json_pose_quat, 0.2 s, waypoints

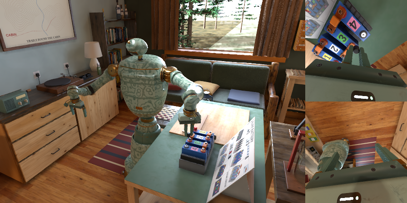R 378 -435 44, -9 0 -100, 0 -100 0, 110. L 568 485 181, 0 1 -100, 42 -91 -1, 19. Base. Camera 1510 654 802, -85 -34 -41, -36 93 -2
{"right": {"position": [0.378, -0.435, 0.044], "rotation": [0.001, -0.999, 0.000, 0.047], "gripper": 0.110}, "left": {"position": [0.568, 0.485, 0.181], "rotation": [0.003, -0.977, -0.215, -0.002], "gripper": 0.019}, "base": [0.000, 0.000, 0.000]}

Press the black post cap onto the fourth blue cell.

{"right": {"position": [0.376, -0.432, 0.048], "rotation": [-0.002, -0.999, 0.000, 0.050]}, "left": {"position": [0.568, 0.491, 0.181], "rotation": [-0.002, -0.977, -0.213, -0.002], "gripper": 0.000}, "base": [0.043, -0.005, -0.002]}
